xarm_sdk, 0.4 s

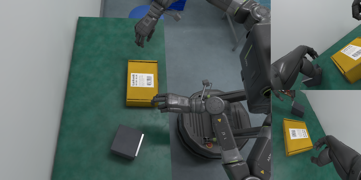R 579 -147 951, 3 3 -100, 70 71 4, 30, tips 15 24 124, 24 69 126, 6 69 125, -10 41 66, -21 39 59. L 517 176 949, 57 -8 -82, -81 12 -58, 41, tips 15 -19 124, 24 -75 126, 6 -75 125, -10 -40 66, -22 -39 60. Base. Camera 635 533 1818, -2 -44 -90, -100 -2 3
right.set_servo_cartesian([578.9, -147.2, 950.7, 177.8, 0.2, 135.2])
right.set_gripper_position(262)
right.move_thumb(14.8, 24.2, 124.3)
right.move_index(23.8, 69.0, 125.8)
right.move_middle(6.1, 68.6, 125.5)
right.move_ring(-9.7, 40.7, 65.6)
right.move_little(-21.0, 38.8, 59.3)
left.set_servo_cartesian([517.2, 175.7, 948.8, -144.6, 0.1, -98.0])
left.set_gripper_position(364)
left.move_thumb(15.0, -18.8, 124.2)
left.move_index(24.1, -74.7, 125.6)
left.move_middle(6.4, -75.1, 125.1)
left.move_ring(-9.7, -40.0, 66.1)
left.move_little(-21.7, -39.5, 59.7)
base.move(0.0, 0.0, 0.0)

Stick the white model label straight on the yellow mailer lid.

right.set_servo_cartesian([581.7, -166.6, 958.5, 178.1, 0.2, 135.2])
right.set_gripper_position(263)
right.move_thumb(14.7, 24.3, 124.3)
right.move_middle(6.0, 68.7, 125.5)
right.move_ring(-9.7, 40.7, 65.7)
right.move_little(-20.7, 38.8, 59.4)
left.set_servo_cartesian([516.9, 175.6, 948.2, -144.7, 0.1, -98.0])
left.set_gripper_position(361)
left.move_thumb(15.1, -18.7, 124.2)
left.move_index(24.0, -74.8, 125.6)
left.move_middle(6.4, -75.4, 125.1)
left.move_little(-21.6, -39.5, 59.2)
base.move(0.1, 0.0, 0.0)
